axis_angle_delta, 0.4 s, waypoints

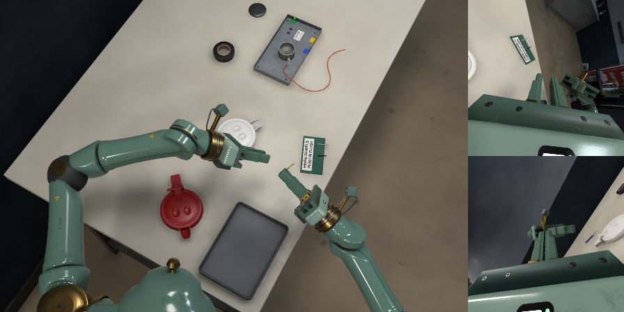R 618 -58 185, 29 88 37, 67 9 -74, 1. L 654 14 157, 38 -77 -51, -47 -64 61, 16. Camera 142 -178 1331, 37 20 -91, 41 -91 -3

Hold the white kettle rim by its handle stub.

right position: 1.5 -0.1 0.8; rotation: -0.68 -0.70 -0.22 16.5; gripper: 0.0
left position: 0.8 5.1 -2.6; rotation: 0.96 0.19 -0.21 16.8; gripper: 2.0
